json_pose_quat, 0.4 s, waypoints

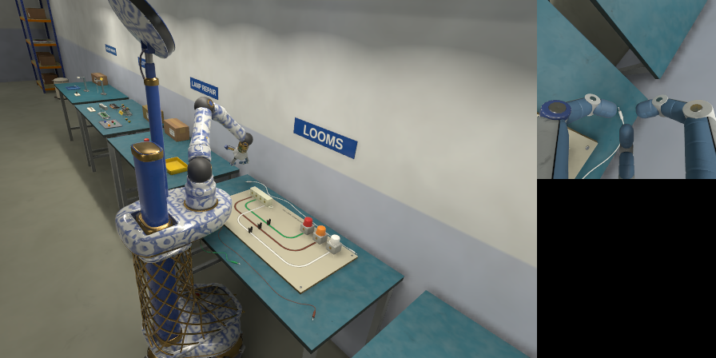R 496 343 173, 15 57 -81, 94 17 29, 26, tips 0 -22 131, 18 11 131, -18 10 131. Base. Camera -559 -1175 1022, 58 67 -46, 77 -63 6
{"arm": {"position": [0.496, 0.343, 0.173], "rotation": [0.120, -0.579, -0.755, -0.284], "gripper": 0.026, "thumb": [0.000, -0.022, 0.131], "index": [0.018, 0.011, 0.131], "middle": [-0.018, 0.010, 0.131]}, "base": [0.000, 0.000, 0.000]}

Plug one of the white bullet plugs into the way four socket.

{"arm": {"position": [0.537, 0.343, 0.095], "rotation": [0.153, -0.472, -0.831, -0.252], "gripper": 0.019, "thumb": [0.000, -0.018, 0.131], "index": [0.013, 0.007, 0.130], "middle": [-0.013, 0.007, 0.130]}}
